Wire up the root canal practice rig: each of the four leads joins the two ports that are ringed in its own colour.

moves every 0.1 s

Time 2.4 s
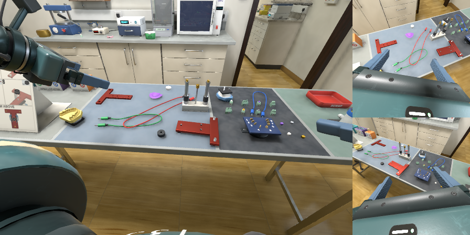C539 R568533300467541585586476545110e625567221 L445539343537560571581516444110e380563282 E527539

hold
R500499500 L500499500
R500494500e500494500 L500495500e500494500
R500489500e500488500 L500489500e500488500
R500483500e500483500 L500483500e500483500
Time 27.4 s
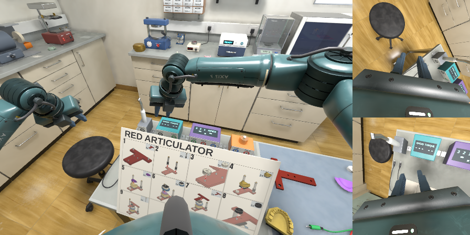C542 R487590357474593527596522516032e571531309 L410594351497587550587478543032e385580263 E500542

B515536531
B514533529
B512529525
B511524521
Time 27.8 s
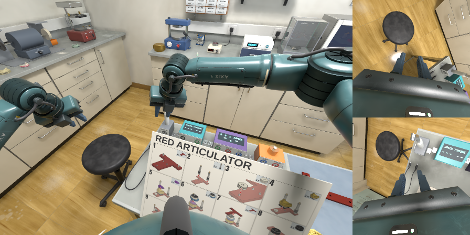C542 R487590357474593527596522516032e570531310 L410594351497587550587478543032e385580263 E500542

B509519516
B506513511
B503506506
hold
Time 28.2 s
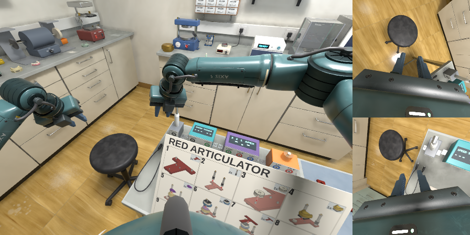C542 R487590357474593527596522516032e569531311 L410594351497587550587478543032e383580263 E500542

hold
hold
hold
R500506499500503499500
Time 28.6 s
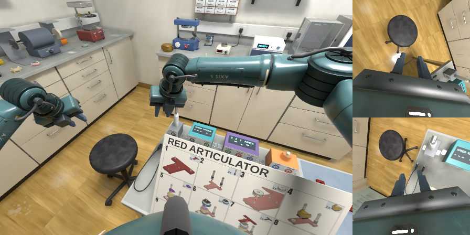C542 R487590357474593527596522516032e568531311 L410594351497587550587478543032e383580263 E500542

R501513498500507497500
R502521497499512495500
R502526496498515494500
R502530496497516494500
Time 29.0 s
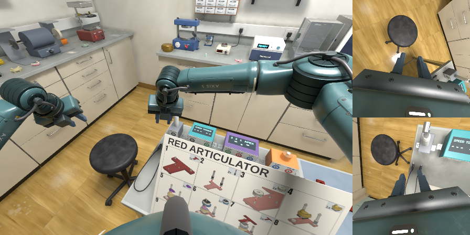C542 R487599355486595528599516498032e564532312 L410594351497587550587478543032e383580263 E500542

R503531495497517494500
R503533495497518494500
R503533495497517494500
R503534495497516494500
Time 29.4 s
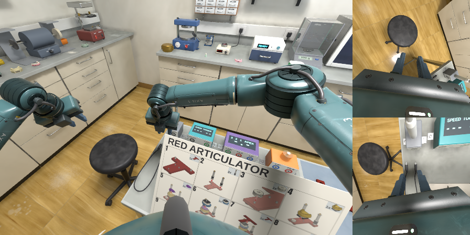C542 R489613353501597525596506473032e555538312 L410594351497587550587478543032e383580263 E500542

R502533496497515495500
R501529497497512497500
R501523498498508498500
R501513499
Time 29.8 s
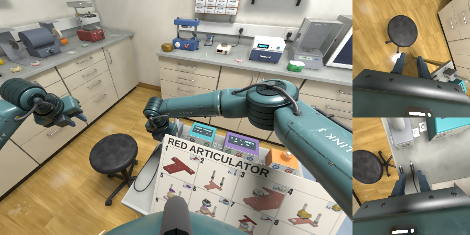C542 R489625352509597520591500458032e548546312 L410594351497587550587478543032e383580263 E500542

hold
hold
hold
hold
R500509500500500500492
